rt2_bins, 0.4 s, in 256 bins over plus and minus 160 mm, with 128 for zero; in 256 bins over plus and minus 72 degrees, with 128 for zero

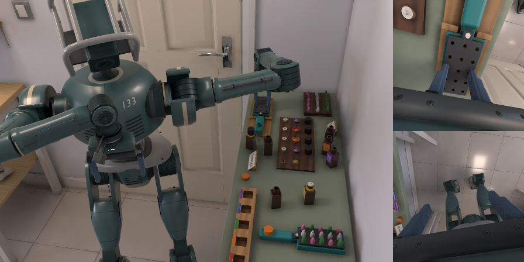R 288 19 242, 0 0 -100, 0 -100 0, 110. L -242 547 47, -1 0 -100, -32 -95 0, 38. Base. Camera 1060 186 952, -79 5 -61, 12 99 -7

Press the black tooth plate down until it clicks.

0 128 128 128 128 128 128 0 128 128 117 128 128 128 166 128 128 128
